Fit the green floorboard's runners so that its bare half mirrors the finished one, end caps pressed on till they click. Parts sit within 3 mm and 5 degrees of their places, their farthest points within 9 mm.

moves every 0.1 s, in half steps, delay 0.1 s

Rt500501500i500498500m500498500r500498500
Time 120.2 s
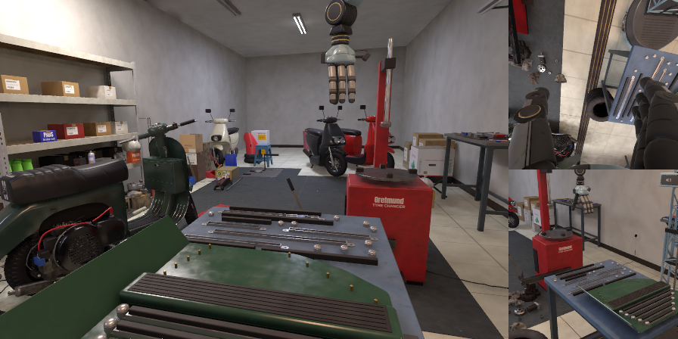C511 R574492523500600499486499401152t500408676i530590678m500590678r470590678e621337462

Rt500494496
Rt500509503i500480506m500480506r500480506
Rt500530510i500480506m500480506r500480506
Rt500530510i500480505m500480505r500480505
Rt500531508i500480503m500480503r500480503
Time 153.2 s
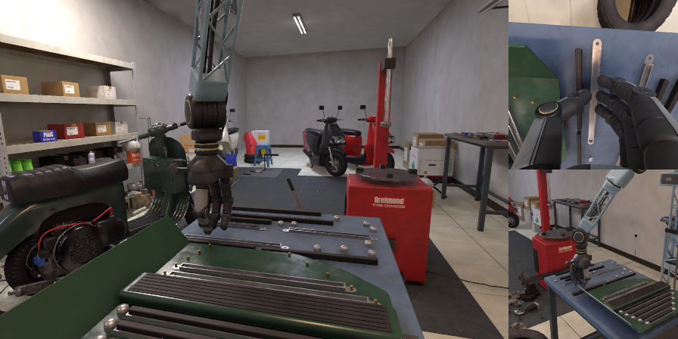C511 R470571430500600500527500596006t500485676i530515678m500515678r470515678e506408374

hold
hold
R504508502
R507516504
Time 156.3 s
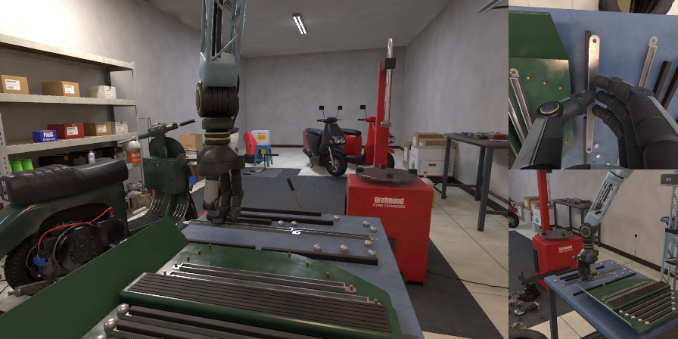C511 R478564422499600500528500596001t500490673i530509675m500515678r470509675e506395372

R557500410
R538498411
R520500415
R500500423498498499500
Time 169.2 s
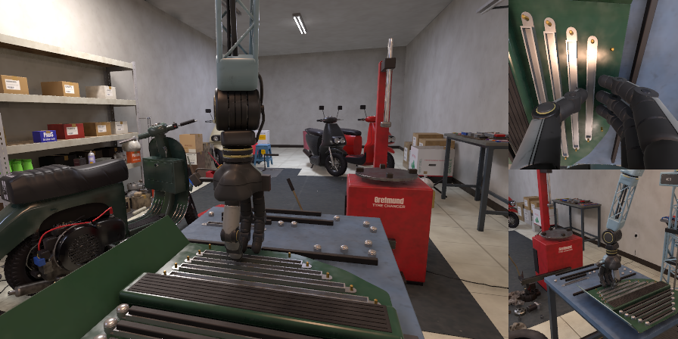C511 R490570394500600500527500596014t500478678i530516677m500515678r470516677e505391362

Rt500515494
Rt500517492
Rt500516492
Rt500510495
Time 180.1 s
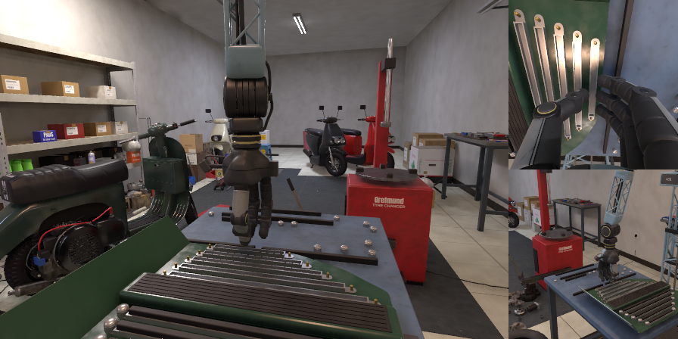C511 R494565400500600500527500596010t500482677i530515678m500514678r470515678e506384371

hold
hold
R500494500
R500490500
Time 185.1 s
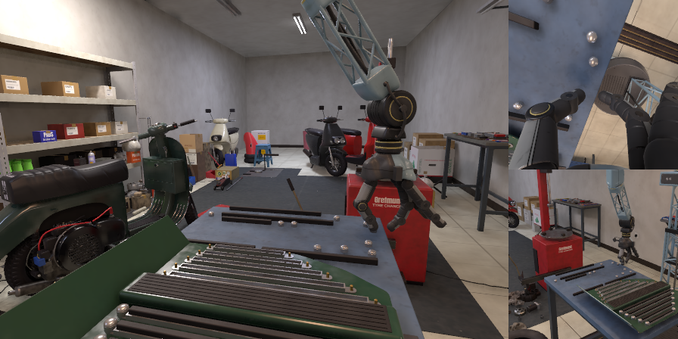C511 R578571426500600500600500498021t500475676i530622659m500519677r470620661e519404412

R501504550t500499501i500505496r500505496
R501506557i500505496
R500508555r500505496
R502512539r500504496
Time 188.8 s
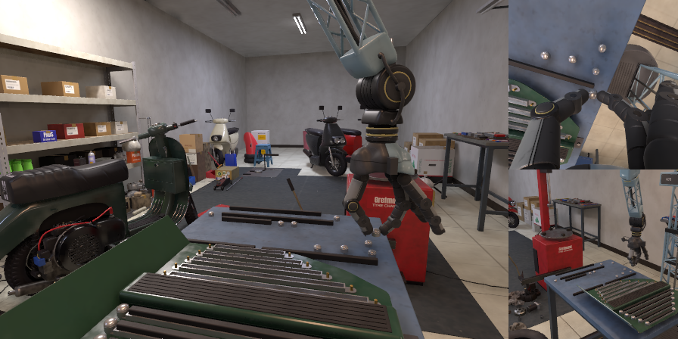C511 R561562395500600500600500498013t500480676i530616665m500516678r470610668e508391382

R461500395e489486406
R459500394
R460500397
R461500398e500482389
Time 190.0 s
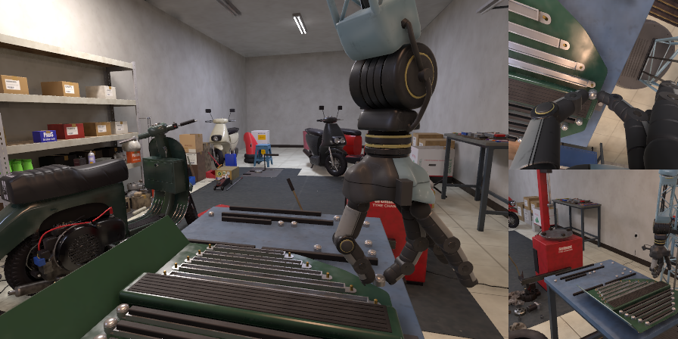C511 R545562352500600500600500499013t500480676i530616665m500516678r470610668e508385330

hold
R499512502e501514485
R497526501e503532472
R497534501e503540472
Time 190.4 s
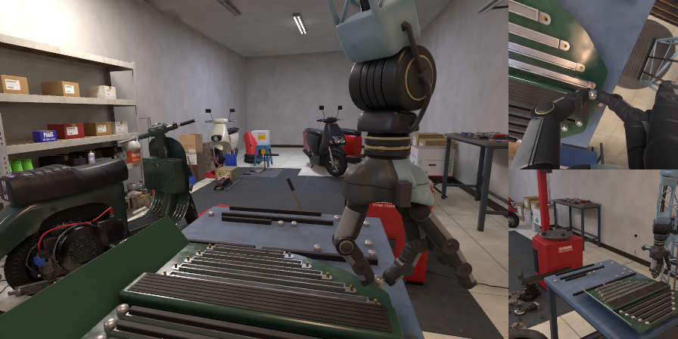C511 R545563353500600500600500499013t500480676i530616665m500516678r470610668e508386329

R499530502e503536477
R499522502e504528480
R502514501e505520478
hold
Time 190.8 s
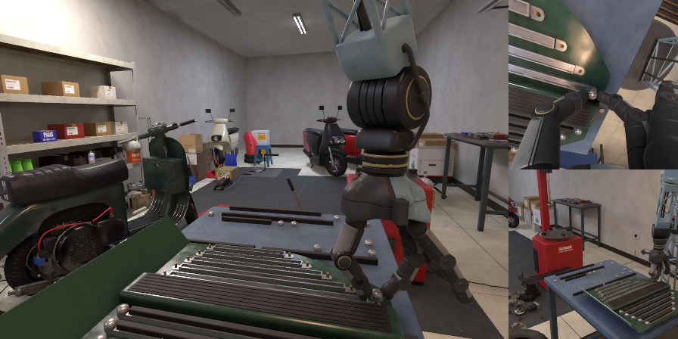C511 R544569353500600500600500499013t500480676i530616665m500516678r470610668e508393324

hold
hold
hold
hold
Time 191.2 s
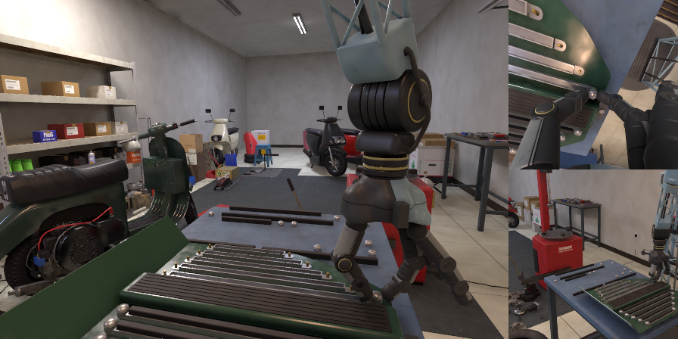C511 R544569353500600500600500499013t500480676i530616665m500516678r470610668e509394322

Rt500501500i500501500m500499500
Rt500499500m500499500
Rm500501500
Rt500499500i500499501
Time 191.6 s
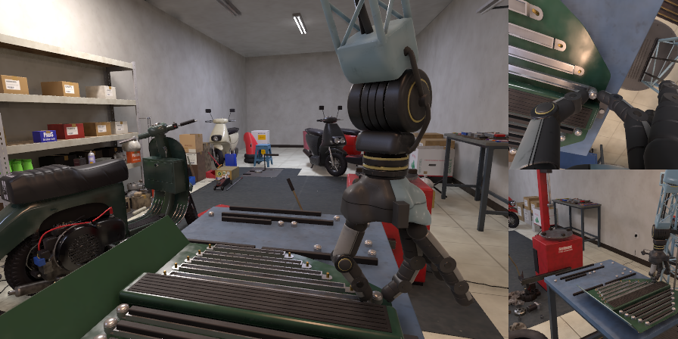C511 R544569353500600500600500499014t500479676i530615665m500517678r470610668e509394322

Rt500499500i500497503m500501500
Rt500498500i500498502m500502500
Rt500497500i500501500
Rt500497500
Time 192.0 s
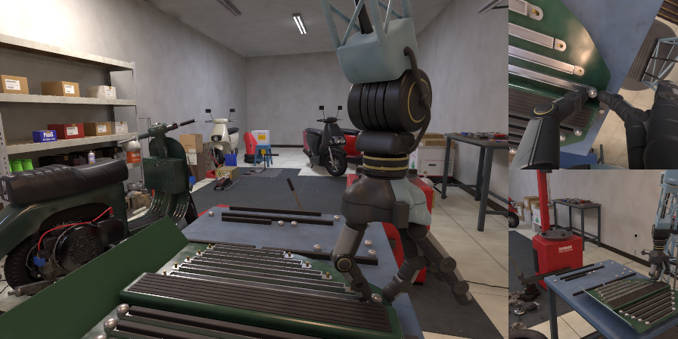C511 R544569353500600500600500499018t500478676i530614666m500519678r470610668e509394322

Rt500498500
hold
Ri500501499
hold
R500494500
R500484500e506490485
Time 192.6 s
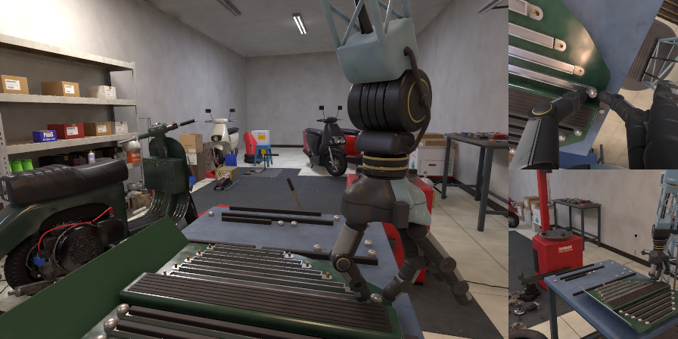C511 R544569353500600500600500499020t500476676i530613667m500519678r470610668e509394322

R506478501t500501500i500506495m500501500r500505496e508484472
R518480500i500506495r500510493e510494469
R528490499i500505496r500511491e510508469
R530500500i500505496m500501500r500509493e509516466
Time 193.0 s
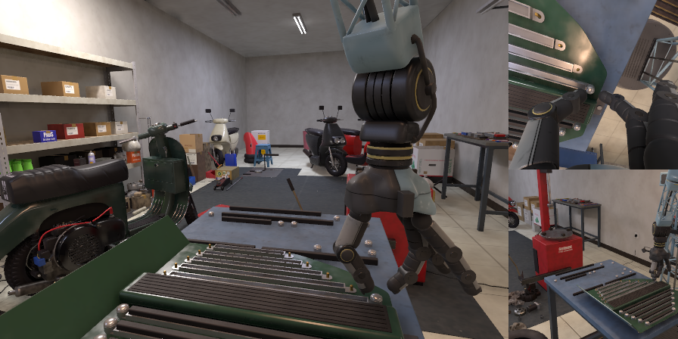C511 R546566353500600500600500498020t500477676i530613667m500520678r470617663e510392318

R522510501i500512490r500504496e511532458
R512520499r500503497e515540454
R503528499i500509492r500505496e516542457
R500528500r500503497e510538469
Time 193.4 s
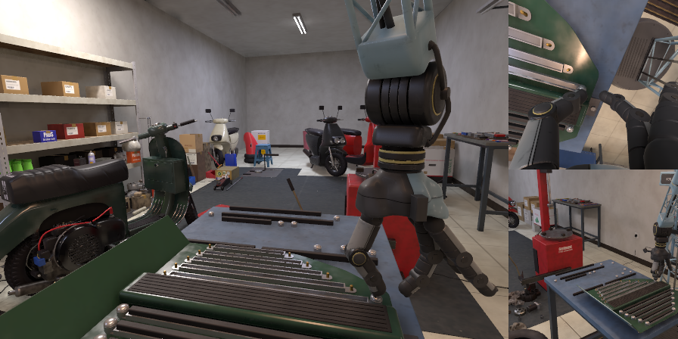C511 R550567353500600500600500498020t500478675i530622660m500521678r470619662e512397311

R503530499t500498501i500503497e509534480
Rt500497502r500505496e501526498
Rt500496503r500503497
R507526499t500495504
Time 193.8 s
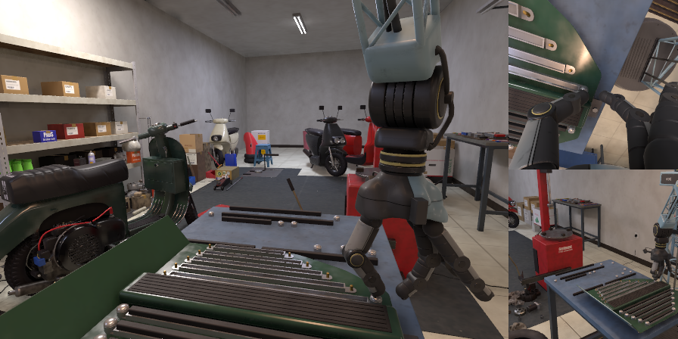C511 R549568353497600500600503498017t500480673i530622660m500521678r470620661e515400304

Rt500494505i500504496r500505496
R507524499r500503497
R504516500500500496500t500493506r500503497
R502506501499500497500t500493505r500505496
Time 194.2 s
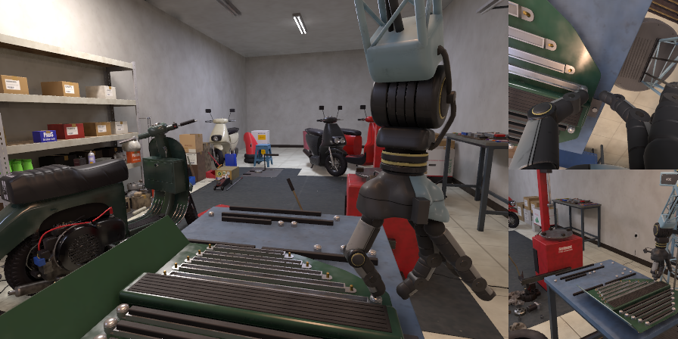C511 R549568353497600500600503499018t500479674i530622659m500521678r470620661e515401304

R500496500499500497500t500493505r500505496
R496488503499500497500t500493504r500505496
R502482517t500494502r500504496
R511480535t500501498i500503497
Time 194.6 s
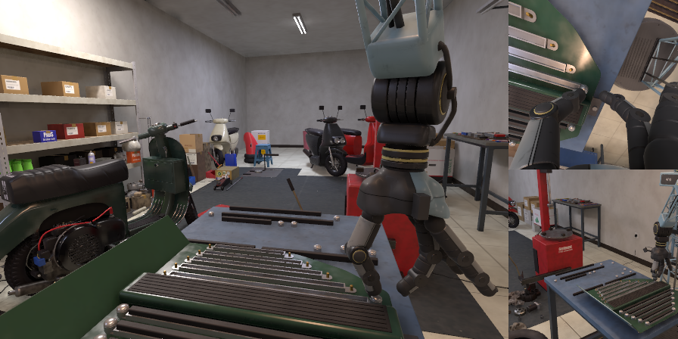C511 R549566353496600500600504499024t500473679i530622660m500521678r470623659e515400304

R523486560t500504497r500502498
R528492579501500498500r500504496
R533498592
R535502596499500497500
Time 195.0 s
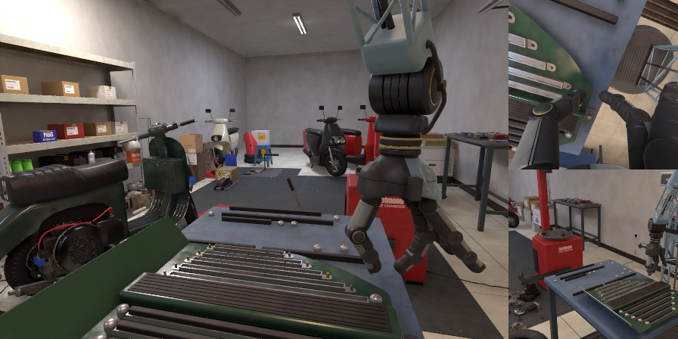C511 R554564365498600500600502499022t500476677i530621660m500521678r470621660e512401311

R536512594499500497500i500503497r500503497
R533520588e486554569
R526528570501500498500e492554553
R519528553501500498500i500503497e496546541
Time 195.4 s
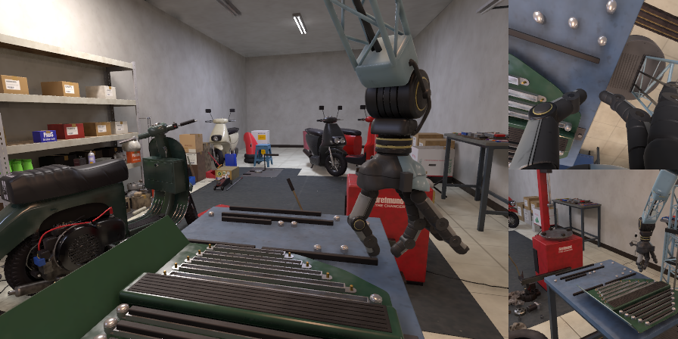C511 R560566384499600500600501499021t500476676i530620661m500521678r470621660e508410327

R514526537r500503497
R509518525
Ri500503497
R501502503r500503497
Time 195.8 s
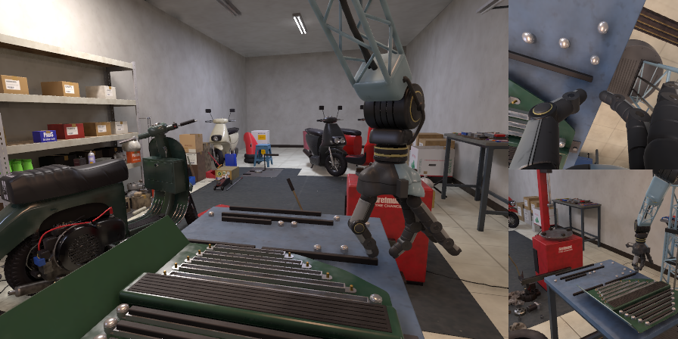C511 R563571391500600500600500499021t500476676i530619662m500521678r470620661e507417334

Ri500503497
Ri500507494r500503497
Ri500507494r500503497
R501500507r500503497
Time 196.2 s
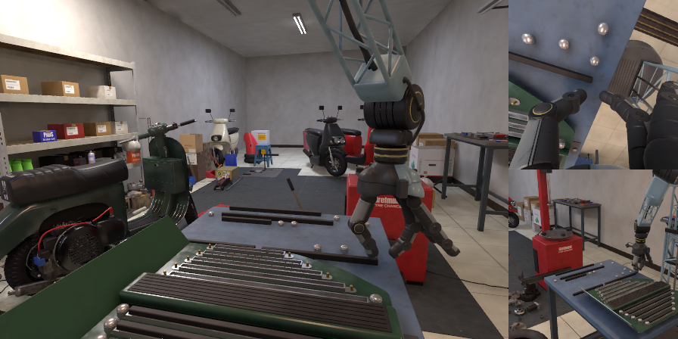C511 R563571391500600500600500499021t500476676i530620662m500521678r470618663e507418334

R500502518r500503497
R501504537
R501506553r500505496
R502508560r500506495
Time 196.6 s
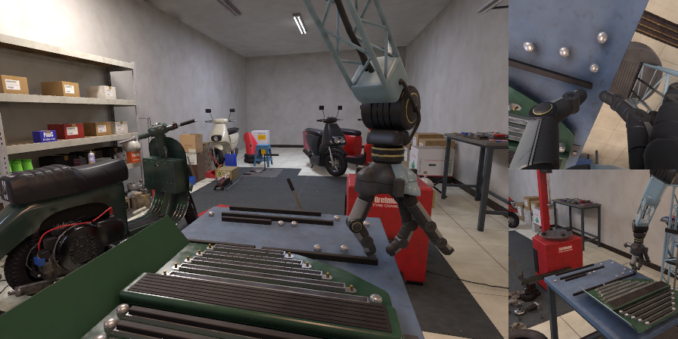C511 R563571395500600500600500499021t500476676i530625657m500521678r470615665e507418337

R501510553
R501512537r500505496e501518528
R499520520r500505496e502520513
R499524506r500505496e504522502
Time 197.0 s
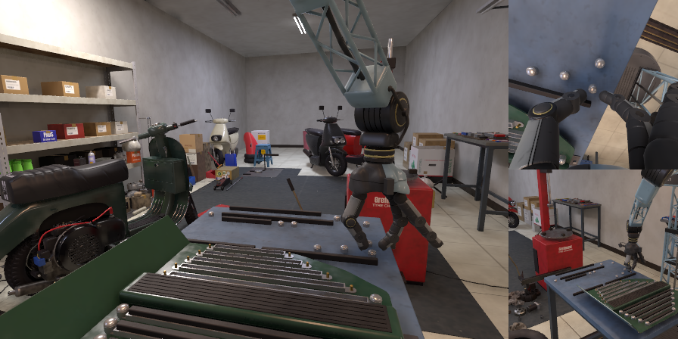C511 R563574405500600500600500499021t500476676i530625657m500521678r470620661e507421347

R500524500r500503497
R500516500
hold
hold
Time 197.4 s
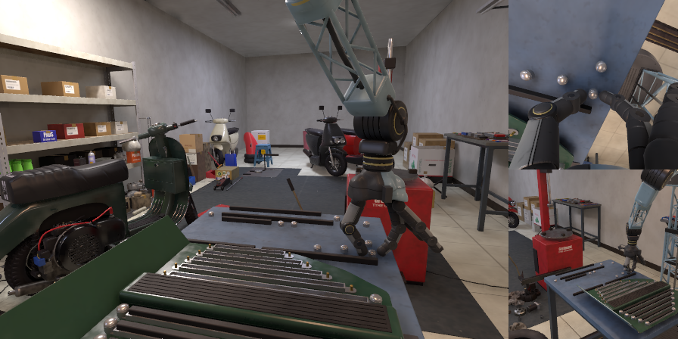C511 R563577405499600500600501499021t500477676i530625657m500521678r470624658e507425347

Rt500504500m500496500
Rt500505500m500495500
Rt500506500m500495500
Rt500506500m500495500
Rt500501499m500498499
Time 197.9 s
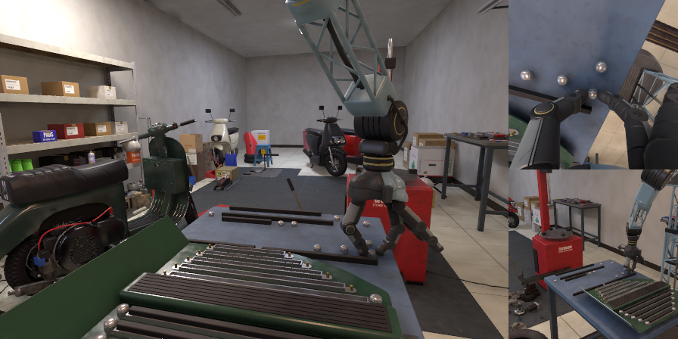C511 R563577405499600500600501499015t500479676i530625657m500517678r470624657e507425347

Rt500503499i500498502m500495498r500497503
Ri500496504r500493506
Rt500504499i500494505m500494498
Ri500495504
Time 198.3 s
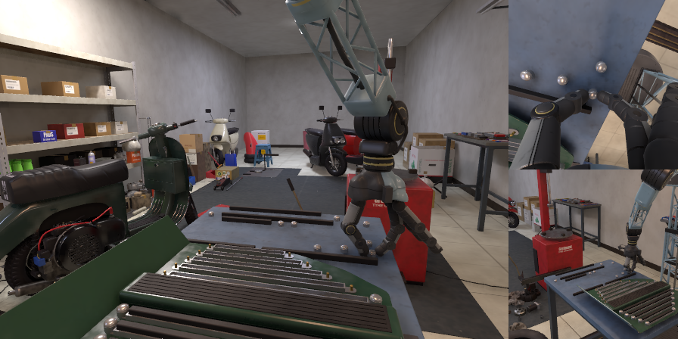C511 R563577405499600500600501499013t500480676i530622659m500517678r470620661e507425347

Ri500496503r500495504
Ri500495504r500495504
hold
Ri500495503r500498501
